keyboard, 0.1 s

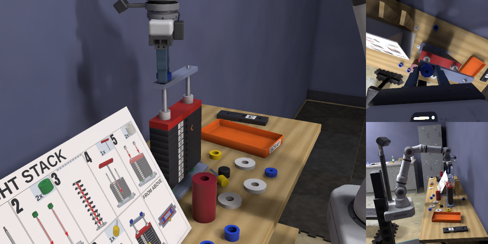R -44 244 857, 0 100 1, 5 -1 100, 42. Camera 1378, 0 39 92, 100 0 0

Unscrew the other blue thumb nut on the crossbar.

-
